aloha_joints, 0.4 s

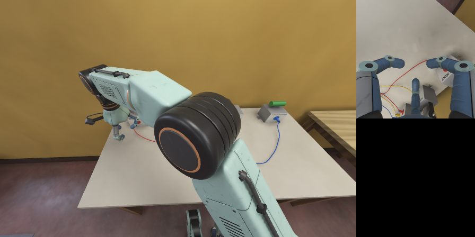R joints -48 32 61 -8 78 50, 406 433 152, -1 1 -100, 100 -1 -1, 50, tips 0 -33 134, 28 16 134, -28 17 133. Torso joints 132. Base. Head -2 46. Camera 67 207 582, 69 -3 -72, -4 -100 0
[-0.838, 0.564, 1.072, -0.145, 1.367, 0.869, 0.35, 0.000, -0.033, 0.134, 0.028, 0.016, 0.134, -0.028, 0.017, 0.133, 0.132, 0.000, 0.000, 0.000, -0.041, 0.811]

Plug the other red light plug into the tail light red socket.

done
